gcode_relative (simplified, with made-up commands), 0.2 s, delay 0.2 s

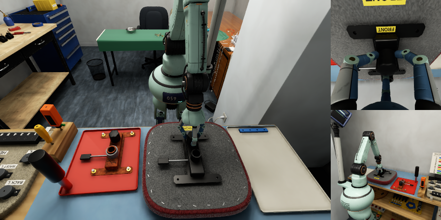R 458 49 132, 23 4 -97, 49 86 15, 42, tips 0 -26 146, 26 16 146, -26 16 147. Base. Camera 866 -80 679, -73 2 -68, 2 100 1

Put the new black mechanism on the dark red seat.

G91 G1 X-0.9 Y-1.1 Z-2.6 A-0.2 B-0.1 C0.2 S27.1
